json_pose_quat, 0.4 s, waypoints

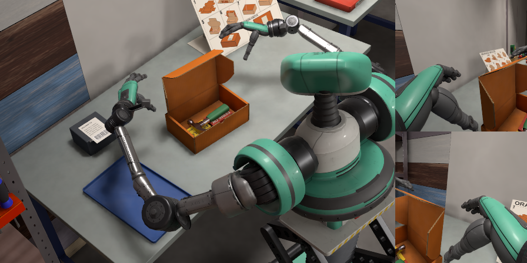R 660 -188 1010, 17 74 -65, 78 31 55, 96, tips 16 -12 123, 21 105 124, 4 107 126, -13 107 122, -28 105 102. L 655 194 1009, 21 -72 -66, -80 26 -55, 96, tips 15 12 123, 21 -105 124, 4 -106 125, -13 -107 121, -28 -105 102. Base. Camera -550 808 2140, 59 -39 -70, -60 -79 -6
{"right": {"position": [0.660, -0.188, 1.010], "rotation": [0.110, -0.429, -0.800, -0.404], "gripper": 0.096, "thumb": [0.016, -0.012, 0.123], "index": [0.021, 0.105, 0.124], "middle": [0.004, 0.107, 0.126], "ring": [-0.013, 0.107, 0.122], "little": [-0.028, 0.105, 0.102]}, "left": {"position": [0.655, 0.194, 1.009], "rotation": [0.097, 0.455, -0.789, 0.402], "gripper": 0.096, "thumb": [0.015, 0.012, 0.123], "index": [0.021, -0.105, 0.124], "middle": [0.004, -0.106, 0.125], "ring": [-0.013, -0.107, 0.121], "little": [-0.028, -0.105, 0.102]}, "base": [0.000, 0.000, 0.000]}

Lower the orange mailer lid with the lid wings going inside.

{"right": {"position": [0.670, -0.163, 1.015], "rotation": [0.062, -0.391, -0.817, -0.419], "gripper": 0.068, "thumb": [0.015, 0.008, 0.125], "index": [0.021, 0.085, 0.126], "middle": [0.004, 0.089, 0.126], "ring": [-0.013, 0.090, 0.122], "little": [-0.028, 0.093, 0.108]}, "left": {"position": [0.665, 0.167, 1.013], "rotation": [0.049, 0.418, -0.806, 0.417], "gripper": 0.068, "thumb": [0.015, -0.008, 0.125], "index": [0.021, -0.086, 0.126], "middle": [0.004, -0.089, 0.125], "ring": [-0.013, -0.089, 0.122], "little": [-0.028, -0.094, 0.107]}}
